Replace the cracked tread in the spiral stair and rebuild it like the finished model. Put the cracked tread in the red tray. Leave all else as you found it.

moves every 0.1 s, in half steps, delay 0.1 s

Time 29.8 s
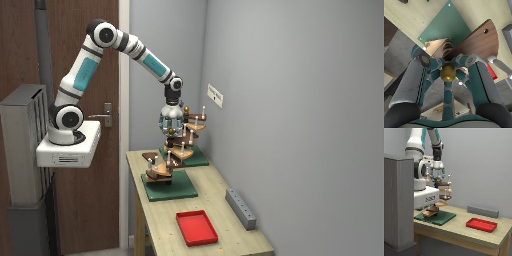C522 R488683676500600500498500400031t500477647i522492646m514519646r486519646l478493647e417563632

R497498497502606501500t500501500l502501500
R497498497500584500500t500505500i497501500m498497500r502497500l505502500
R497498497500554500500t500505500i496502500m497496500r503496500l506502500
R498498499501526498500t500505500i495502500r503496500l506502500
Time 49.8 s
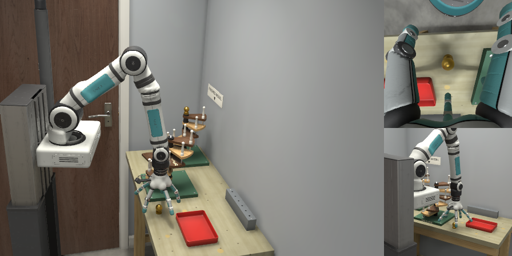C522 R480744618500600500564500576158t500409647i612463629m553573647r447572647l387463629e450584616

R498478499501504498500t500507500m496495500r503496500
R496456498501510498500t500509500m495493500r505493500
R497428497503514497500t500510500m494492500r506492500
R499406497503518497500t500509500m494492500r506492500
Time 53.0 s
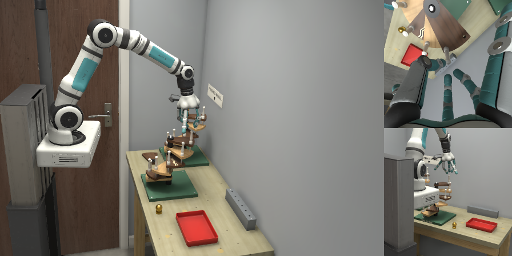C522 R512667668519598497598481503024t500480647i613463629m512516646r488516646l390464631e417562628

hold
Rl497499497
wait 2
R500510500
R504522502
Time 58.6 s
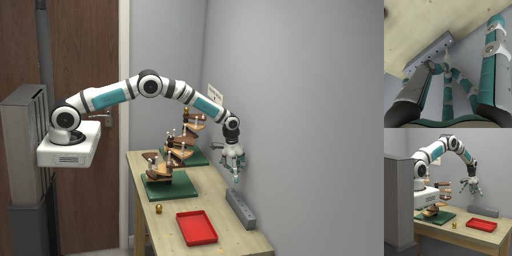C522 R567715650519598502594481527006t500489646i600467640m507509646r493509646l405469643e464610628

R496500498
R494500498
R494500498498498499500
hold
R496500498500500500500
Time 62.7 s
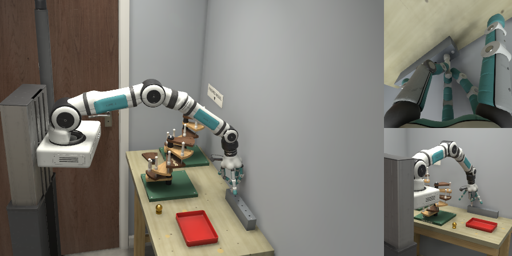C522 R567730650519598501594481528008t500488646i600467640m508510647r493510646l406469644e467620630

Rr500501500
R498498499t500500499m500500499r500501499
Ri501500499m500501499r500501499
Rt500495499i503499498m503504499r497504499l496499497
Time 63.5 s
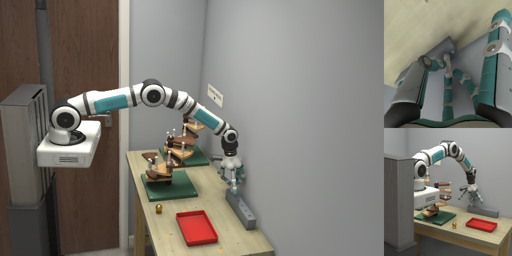C522 R567730650519598501594481528023t500480646i606465635m512516647r488516646l393465634e467619630

R496454498t500498501i507498493m501502500r498502501l495498495
R488430502499494502500t500494500m504505500r497505500l497499497
R478414506500488504500t500491500m506507500r495508500
R459408515500484504500t500489500m507509500r494509500
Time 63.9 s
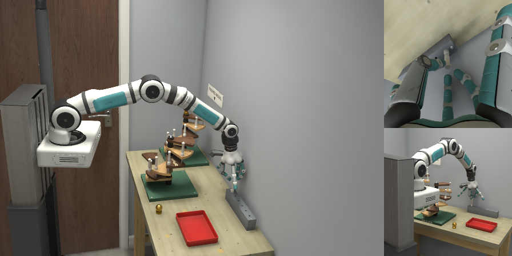C522 R565720650519598501593482531031t500476647i610464632m514519647r486519647l388464630e464610629

R442412523501482507500t500489500m507509500r493509500
R434414528501482507500t500489500i504499496m507510500r493509500
R432416527499482508500t500489500m507510500r493510500
R433416526499480508500t500489500m507510500r493510500
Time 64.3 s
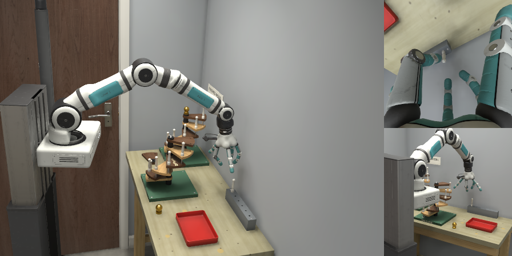C522 R553701656514599504589485542058t500462647i609465633m522530647r479529647l388463630e454592630

R432418527501480509500t500489500m507510500r493510500
R429422529501482509500t500489500m507509500r493509500
R424428531499482508500t500489500m506509500r493509500
R419434533499480508500t500490500m506509500r493509500
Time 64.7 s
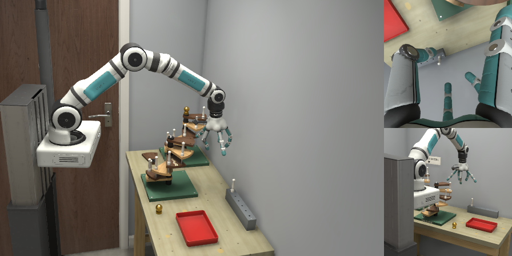C522 R537682663508600505582491556090t500446647i609465633m531542647r469542647l388463630e443579630

R416440534499480508500
R415450536499480506500
R418464535499482506500r499501500
R427484530497482507500
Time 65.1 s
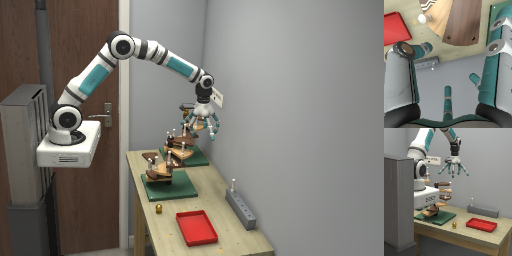C522 R519672671503600505573495568104t500440647i609465632m535548647r465548647l388463630e430570631

R440506524497480507500
R456534516497480507500
R472550510497484507500
R485552505498488506500
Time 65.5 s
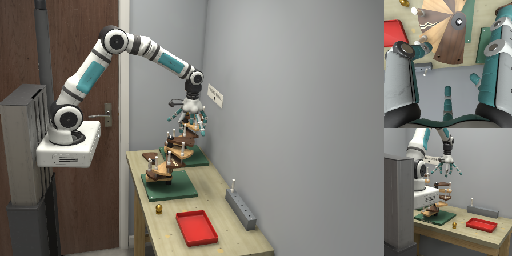C522 R509678675497600502564500577104t500440647i609465632m535549647r465548647l388463630e429570633

R491542501501490503500
R494522498
R497506497500498500500
hold
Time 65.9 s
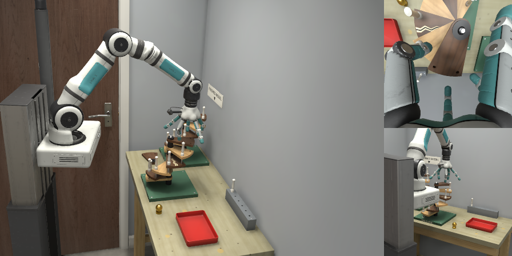C522 R508684676496600502560501580104t500440647i609465632m535549647r465548647l388463630e431571634

hold
R499514497497500501500
R499532497495500502500
R498538499
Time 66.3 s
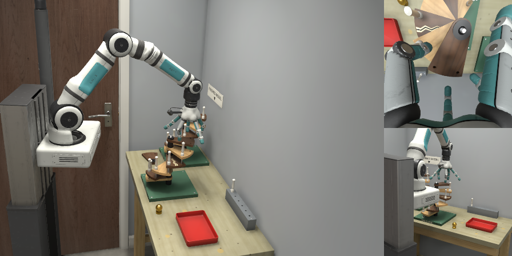C522 R508688676495600500560503580104t500440647i609465632m535549647r465548647l388463630e433573636

R498534499
R497518497500500500500
hold
hold
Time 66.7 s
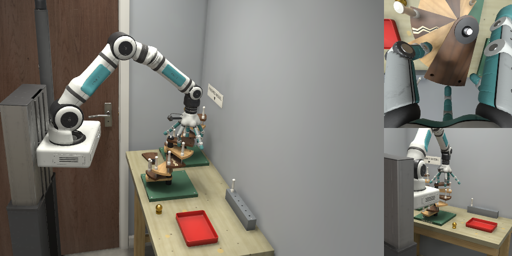C522 R508692676494600499560504580104t500440647i609465632m535549647r465548647l388463630e435575637

Rt500504500m498497500r502497500
Rt500505500m497496500r503496500
Rt500505500m497496500r503496500
Rt500505500m497496500r503496500
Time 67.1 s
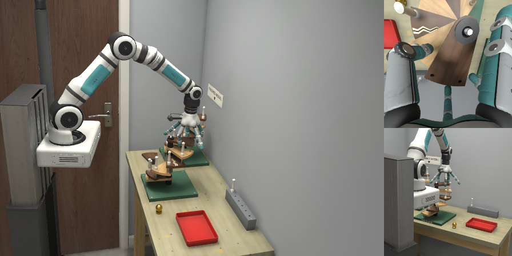C522 R508692676494600499560504580095t500445647i609465632m533545647r467545647l388463630e435575637

Rt500505500m497496500r503496500
Rt500505500m497496500r503496500
Rt500505500m497496500r503496500
Rt500505500m497496500r503496500
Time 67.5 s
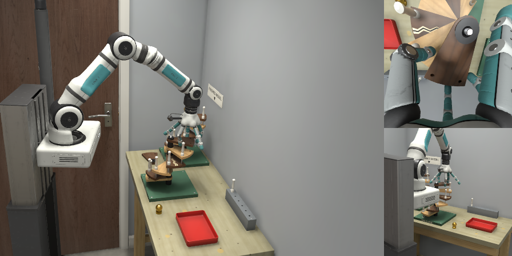C522 R508692676495600499560504580084t500451647i609465632m530541647r470541647l388463630e435575637

Rt500505500m497496500r503496500
Rt500500499m500499500r503496500
Rr503496500
Rt500506499i503499497m497496499r502497499
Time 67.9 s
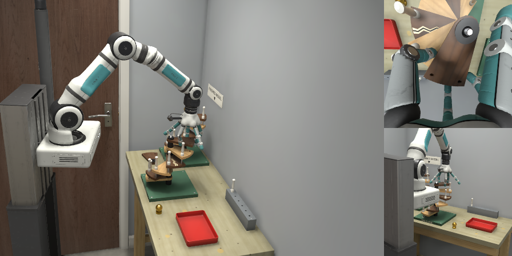C522 R508692676495600499560504580080t500451646i609465632m529540647r473537647l388463630e435575637

Rt500515497i501499499m493490497r506492497l504502504
Rt500522494i498500502m489485495r510487495l506502505
Rt500521494i495501504m488484495r511486495l506502505
Ri494502505l506502505
R498498499500500500500i494502504l506502505
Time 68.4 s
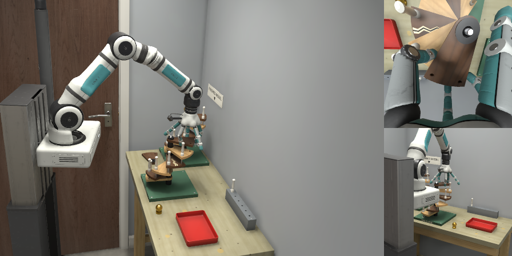C522 R508692676495600499560504580076t500455646i606465635m529539646r473536646l393466634e435575637

Ri496502503l506502504
Ri496501503l506502504
R496496498501500498500i494502504l507502504
R497492497501500494500i496501502l507502504
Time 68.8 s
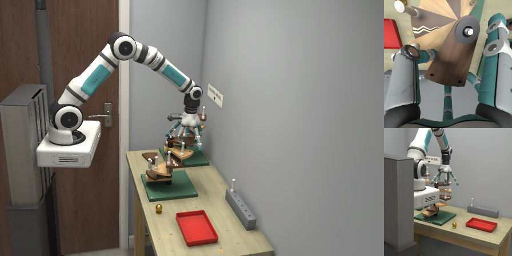C522 R508692676494600499559504581076t500455646i600467640m529539646r473536646l401468640e435575637

R497486497502502490500i499500500l507502504
R497482497501502492500i498501501l506502503
R497472497i496502502
R498458499501500498500
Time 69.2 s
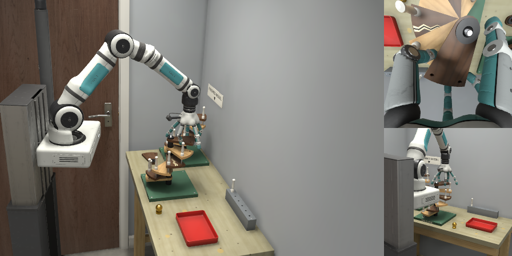C522 R508690676500600500560500580076t500455646i596469642m528539646r473536646l409470644e431572636

R498452499i496501502r511487495l502501501
R496456498i496501502m488484495
R497470497
R499484497
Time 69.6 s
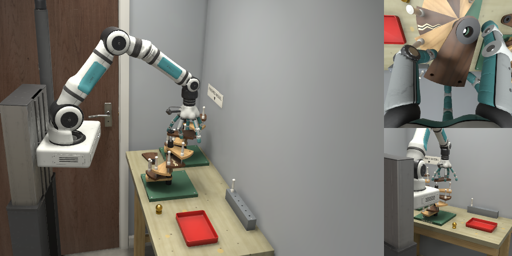C522 R508681676501600500560500580076t500455646i591470644m528539646r473536646l411471645e428569634

hold
hold
hold
R509488484500498500500
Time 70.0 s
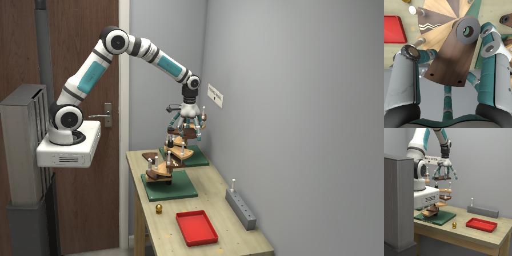C522 R508680676500600500560500580076t500455646i590471645m528539646r473536646l411471645e428569634

R525476467500496500500
R542464448500496500500
R552458435500494500500
R559464427500492500500i499500500r512488496
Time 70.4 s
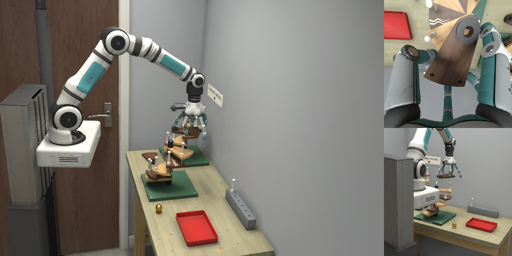C522 R516674666500600500557500582076t500455646i590471645m528539646r473536646l411471645e430570630

R562478426500492500500
R562500426500494500500
R560520426498494499500
R553540431498492499500
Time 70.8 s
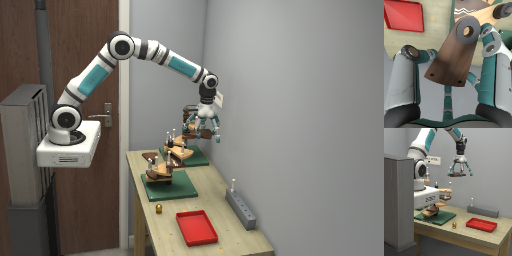C522 R531675649500600500552500586076t500455646i589471645m529539646r474536646l411471645e438574626

R546556443500492500500
R530572461500494500500
R517586475498494499500
R507596488499492497500
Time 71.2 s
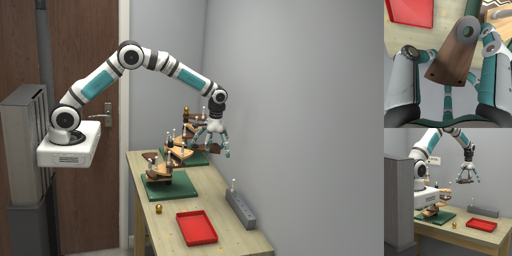C522 R538689642499600499548501588076t500455646i589471645m529539646r474536646l411471645e447582624

R500602496501492498500
R496604498500492500500
R496604498500492500500
R498606499500494500500
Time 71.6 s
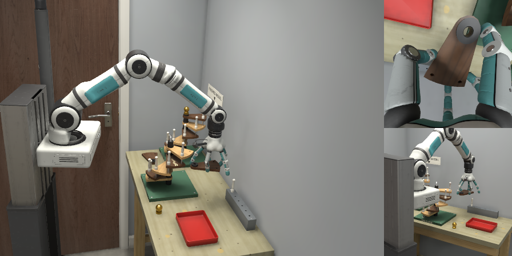C522 R538712641499600499542501591076t500455646i589471645m529539646r474536646l411471645e455592625

R499606497501494498500
R497604497501492498500
R496604498500492500500m487485495r513488496
R498600499498494499500
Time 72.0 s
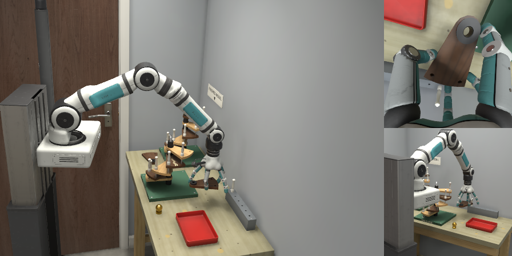C522 R538738641499600499537501593076t500455646i589471645m528539646r474537646l411471645e463606627

R498594499499494497500
R497576497501494498500
R497556497
R499536497
